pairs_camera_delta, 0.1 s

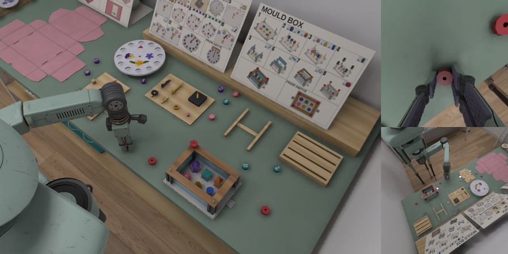R -228 55 1150, 0 58 81, 14 80 -58, 26. Base. Camera 987, 0 -58 -81

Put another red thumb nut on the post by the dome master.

position x=+1 y=-11 z=-18 rotation rx=+0.0 ry=-0.1 rz=-0.2 grip=-26 | base forward=+0 left=+0 turn_left=+0.0
